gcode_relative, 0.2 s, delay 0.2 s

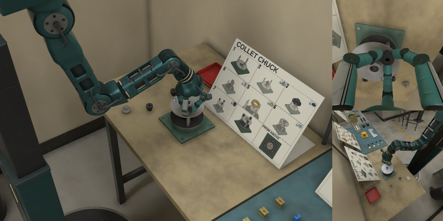R 473 -100 970, 0 0 -100, -91 41 0, 22, tips 0 -20 152, 16 9 153, -17 10 153. Base. Camera -266 -998 2101, 41 58 -70, 81 -59 -1

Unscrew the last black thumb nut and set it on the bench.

G91 G1 X0.3 Y0.1 Z0.2 A0.1 B-0.1 C-21.0 S28.6
M100 (thumb) 0.0 -2.4 -0.4
M100 (index) 2.9 1.8 -0.7
M100 (middle) -1.0 0.8 -0.2
